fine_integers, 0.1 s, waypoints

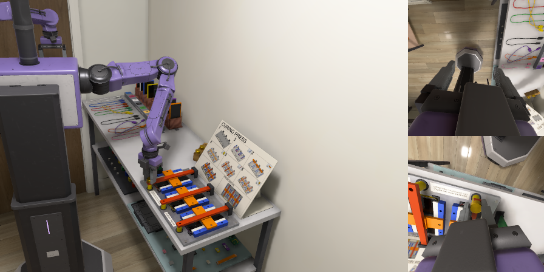R -136 -419 52, 0 0 -100, 78 62 0, 26. L 515 -46 374, 0 0 -100, 0 -100 0, 94. Base. Camera -1299 -196 923, 82 -32 -48, -32 -94 9
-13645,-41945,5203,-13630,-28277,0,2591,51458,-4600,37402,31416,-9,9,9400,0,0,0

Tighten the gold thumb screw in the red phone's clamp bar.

-13634,-41940,5211,-24204,-19986,-19,4,51518,-4570,37377,31406,-2,0,9400,-9,0,-3
